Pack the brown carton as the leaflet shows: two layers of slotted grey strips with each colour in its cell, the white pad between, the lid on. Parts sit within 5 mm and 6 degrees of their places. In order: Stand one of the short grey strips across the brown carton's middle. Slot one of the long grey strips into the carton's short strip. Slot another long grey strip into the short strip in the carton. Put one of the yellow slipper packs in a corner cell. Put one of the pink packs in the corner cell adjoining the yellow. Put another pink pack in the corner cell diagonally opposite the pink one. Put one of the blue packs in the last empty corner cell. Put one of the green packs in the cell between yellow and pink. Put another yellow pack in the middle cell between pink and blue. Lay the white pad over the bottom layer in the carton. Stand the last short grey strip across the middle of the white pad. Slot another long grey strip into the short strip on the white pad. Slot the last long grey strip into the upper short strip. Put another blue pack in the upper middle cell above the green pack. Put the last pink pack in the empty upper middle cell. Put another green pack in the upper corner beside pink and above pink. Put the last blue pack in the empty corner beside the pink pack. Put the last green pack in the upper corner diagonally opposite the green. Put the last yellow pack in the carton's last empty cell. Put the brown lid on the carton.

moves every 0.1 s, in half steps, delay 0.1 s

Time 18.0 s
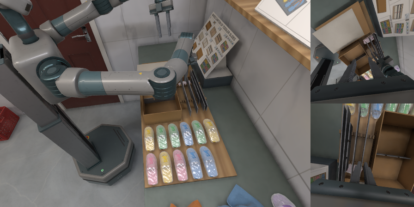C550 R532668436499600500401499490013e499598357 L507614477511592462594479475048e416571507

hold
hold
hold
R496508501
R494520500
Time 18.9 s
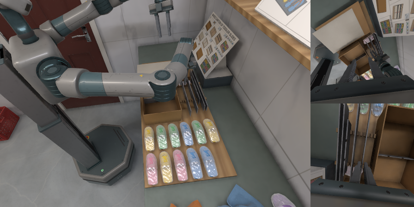C550 R532675436500600500400500490013e499602357 L507614477511592462594479475048e416571507

R496516501
hold
hold
hold
R498496499501500498487
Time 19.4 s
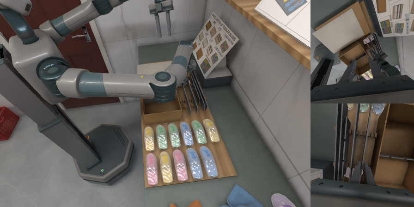C550 R532678436500600500400500490013e499603357 L507614477511592462594479475048e416571507

hold
hold
hold
hold
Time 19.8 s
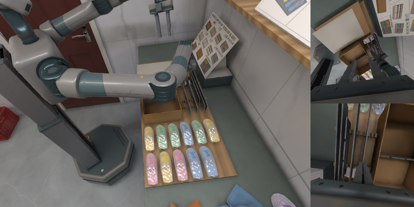C550 R532677436500600500400500490003e499603357 L507614477511592462594479475048e416571507

hold
R496496501
R496484501
R498468501
R498446499
R494430498
R484422500498498499500
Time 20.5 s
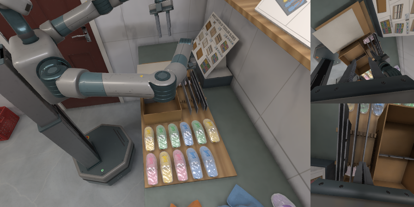C550 R532672436500600500400500490003e499599356 L507614477511592462594479475048e416571507

R467426501498496501500
R427450503498490501500
R391474506500484500500e498488485
R368492504500478500500e497492481
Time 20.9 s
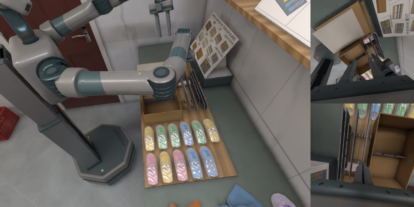C550 R524661436500600500401500486003e499595354 L507614477511592462594479475048e416571507

R368496504499478502500
R383502504499482504500
R405506506499486504500
R437514504
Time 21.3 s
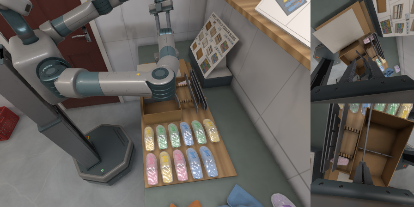C550 R503661437501600500403501475003e499594352 L507614477511592462594479475048e416571506

R467518501
R485514500500498500500
hold
hold
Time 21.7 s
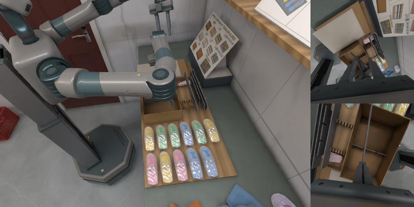C550 R498663437500600499404500472003e499596353 L507614477511592462594479475048e416571506

hold
R498508499
R498520499
R502532501500504500500
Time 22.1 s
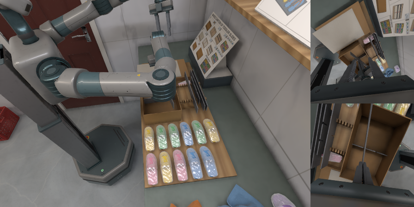C550 R497664437500600500404500471003e499597353 L507614477511592462594479475048e416571506

R504540501500512500500
R508544502500518500500
R508546502500522500500
R508546502501520498500
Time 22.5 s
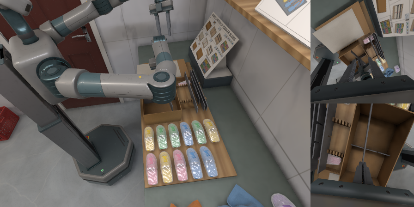C550 R499672438500600500402500479003e499601353 L507614477511592462594479475048e416571506

R506544502501516498500
R502542501502510499500
R499540502
R498538499500502500500e500518508
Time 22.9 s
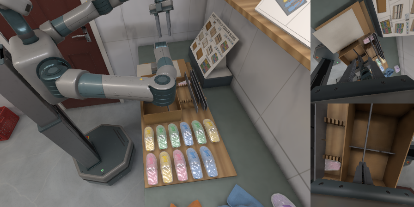C550 R500680438500600500401500488003e499605353 L507614477511592462594479475048e416571506

R498538501e500514506
R498538501
R496538501
R498532499
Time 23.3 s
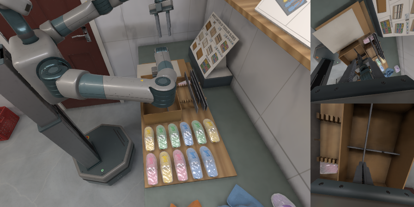C550 R500686438500600500401500488003e499607354 L507614477511592462594479475048e416571507

R498526499
R498514499
R496506501
hold
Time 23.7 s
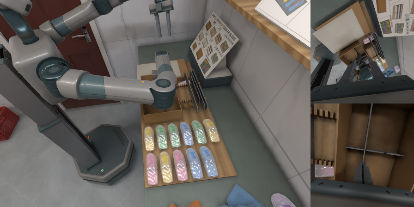C550 R500692438500600500401500488003e499609354 L507614477511592462594479475048e416571506

hold
R496500499500500500510
hold
hold
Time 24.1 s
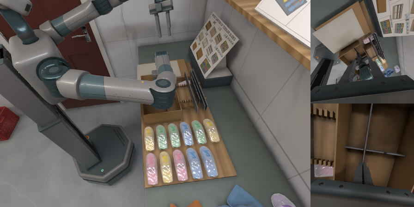C550 R500692438500600500401500488003e499609354 L507614477511592462594479475048e416571506

hold
R498490499
R498476501
R498456501
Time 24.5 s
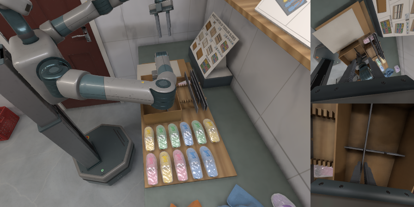C550 R500691438500600500401500488013e499609354 L507614477511592462594479475048e416571506

R498438501
R498416499
R498396499
R516398500
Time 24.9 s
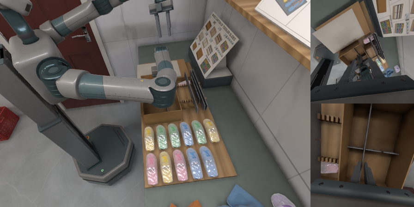C550 R500680438500600500401500488013e499603353 L507614477511592462594479475048e416571506

R551416503e501456513
R592448506
R620472509
R630490508500502500500
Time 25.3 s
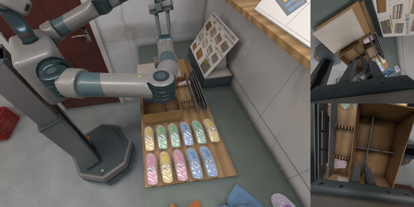C550 R511667438500600500401500488013e499597355 L507614477511592462594479475048e416571507

R632496509
R622500508
R604500505
R576504504499502496500
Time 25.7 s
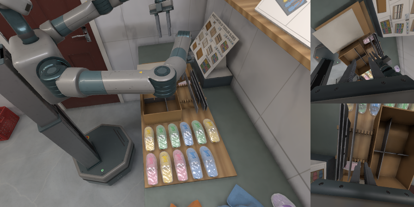C550 R533667440499600500401499489013e500598362 L507614477511592462595479475048e416571507

R545510502
R520514501
hold
hold
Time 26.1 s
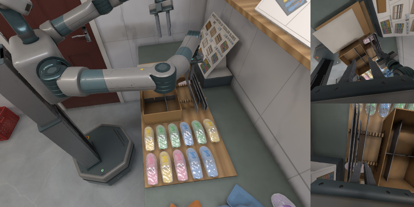C550 R542668440500600500401500490013e500599365 L507614477511592462594479475048e416570507

hold
hold
R496508501
R496520501
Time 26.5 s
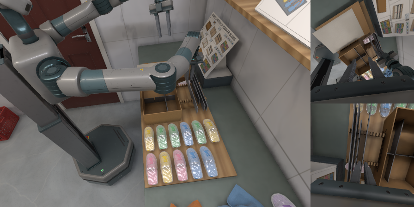C550 R542669440500600500401500490013e500599365 L507614477511592462594479475048e416570507

R496532501
R498536501
R498532501
R496526499
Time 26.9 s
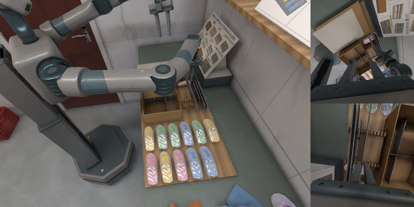C550 R542675440500600500401500490013e500602366 L507614477511592462594479475048e416571507

R496514499
hold
hold
hold
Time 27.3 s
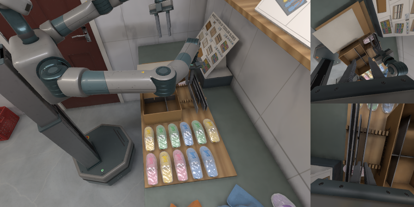C550 R542678440500600500401500490013e500603365 L507614477511592462594479475048e416570507

R498498501500500500487
hold
hold
hold
hold
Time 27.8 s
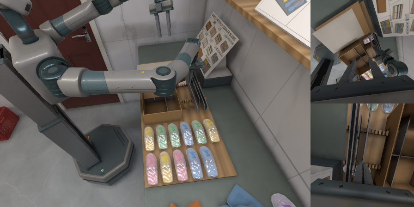C550 R542678440500600500401500490003e500603366 L507614477511592462594479475048e416570507

hold
R496490499
R496476499
R498454499
R498434501
R487422501500498500500
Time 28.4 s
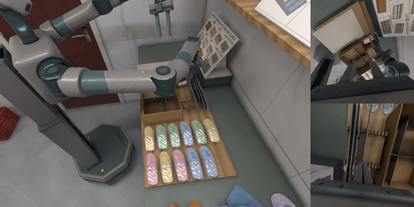C550 R542673440500600500401500490003e500600365 L507614477510592462595479475048e416571507

R469422498
R439438494500494500500
R401462490500492500500e498482462
R371484488499488502500e495488455
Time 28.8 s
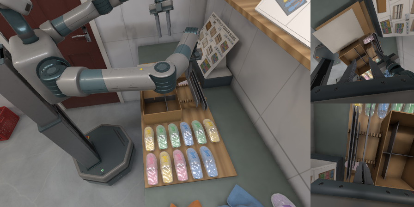C550 R536661440501600500401501488003e500595360 L507614477511592462594479475048e416570507

R356494488499488502500
R352498487499488504500
R352498487499488504500
R352498487499488504500
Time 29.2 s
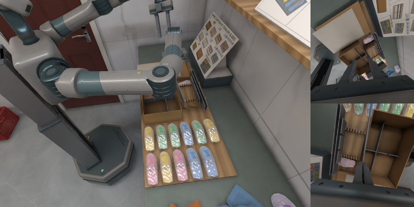C550 R512660438501600500402501481003e499594353 L507614477511592462594479475048e416571506

R354500488499488502500
R368502489499488502500
R387506490499490502500
R417512494
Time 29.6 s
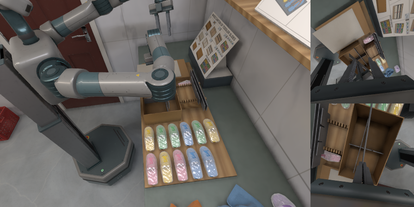C550 R490660436501600500403502474003e499594351 L507614477511592462594479475048e416571506

R449518497e502504509
R477518500499498502500e502508509
Re501504504 Le504502493
hold
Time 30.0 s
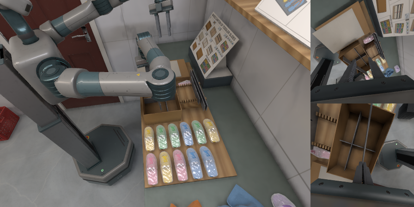C550 R480663435500600500404500471003e499595353 L507614477511592462595479475048e416570507

R496500499
hold
hold
R496508501
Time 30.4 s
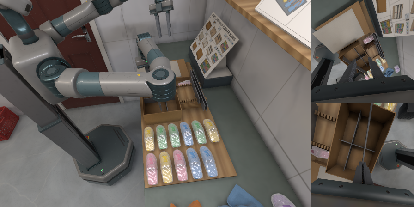C550 R480664435500600500404500471003e499596352 L507614477511592462594479475048e416571506

R498520501500502500500
R500532500500506500500
R504540501500514500500
R506544502500520500500
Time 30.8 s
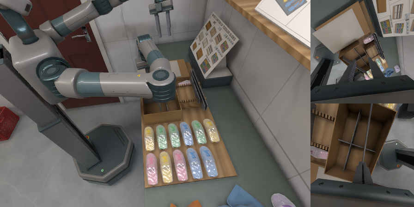C550 R480667435500600500404500473003e499598352 L507614477511592462594479475048e416571506

R508546502500522500500
R508546502500520500500
R506544502501516498500
R501542502
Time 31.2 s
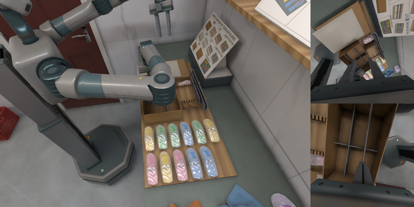C550 R482676435500600500401500486003e499603353 L507614477511592462594479475048e416571506

R499538502
R498538499
R498538499500500500500
R498538499e499518504
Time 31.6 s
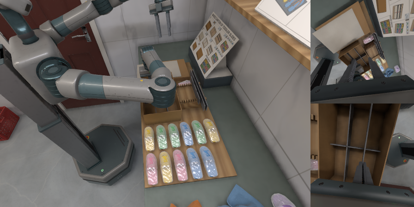C550 R482683436500600500401500488003e499607353 L507614477511592462594479475048e416571506

R498538499e500512508
R498532501e500510508
R496526501e499516504
hold
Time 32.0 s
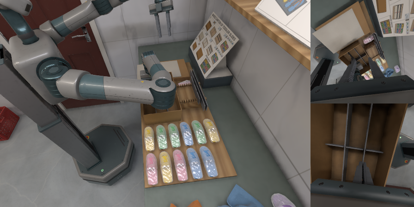C550 R482690436500600500401500488003e499609354 L507614477511592462594479475048e416571506

hold
R498500499
hold
hold
R498498501500500500540
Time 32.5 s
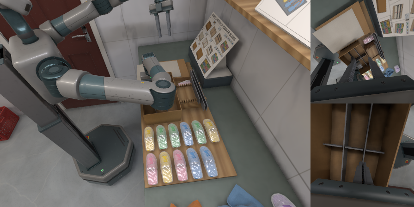C550 R482692436500600500401500488003e498610354 L507614477511592462594479475048e416570507

R498498501500500500540
R496498501500500500537
hold
hold
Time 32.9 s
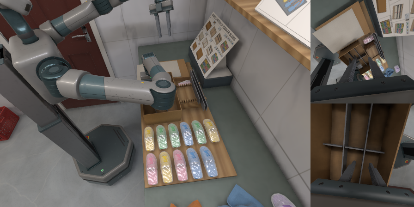C550 R482692436500600500401500488051e499610354 L507614477511592462594479475048e416571506

hold
R498488499
R498474499
R498452499
R498432499
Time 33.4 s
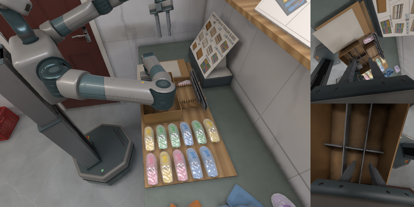C550 R482689436500600500401500488051e499608353 L507614477511592462594479475048e416570507

R498410499
R498386499
R501394473e497444472 Le508504488
R507426427
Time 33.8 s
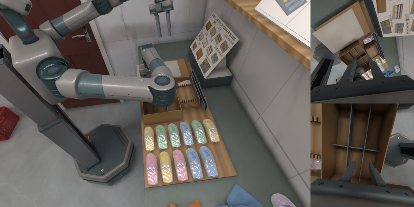C550 R482676435500600500401500488051e499603352 L507614477511592462594479475048e416570507

R515464382
R518486358
R517496351
R517498351
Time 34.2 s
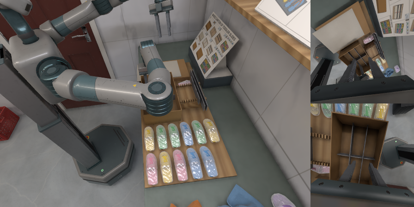C550 R485666415500600501401500488051e492598327 L507614477511592462594479475048e416570506

R519498352
R519498352
R517498351
R517498351
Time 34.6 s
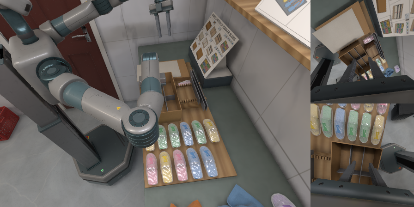C550 R488666393500600501401500488051e481599308 L507614477511592462594479475048e416571507

R519498352498502499500
R519498352
R519498352e390502408
R517498351e391506421 Le508506486
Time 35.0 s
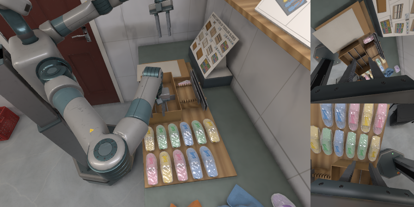C550 R492667363500600500401500489051e456599283 L507614477511592462594479475048e416571506

R520498350e395506435
R519496352e401504446
R519498352e409506455
R519498352e415506461
